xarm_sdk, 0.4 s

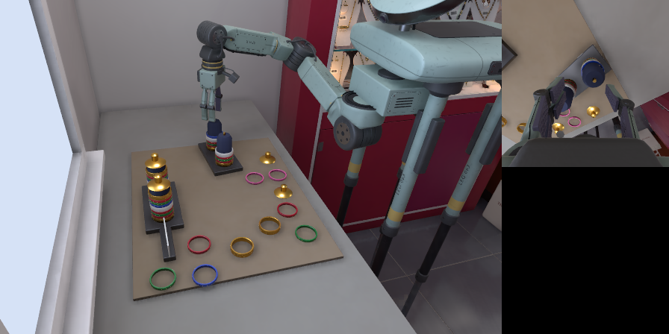R 643 -206 176, 0 0 -100, -55 -84 0, 69. Base. Camera 811 860 691, -23 -79 -56, -97 25 4
arm.set_servo_cartesian([643.4, -206.0, 176.1, -179.9, 0.0, -33.1])
arm.set_gripper_position(491)
base.move(0.0, 0.0, 0.0)

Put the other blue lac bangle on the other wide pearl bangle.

arm.set_servo_cartesian([664.5, -108.9, 180.6, -180.1, 0.1, -33.1])
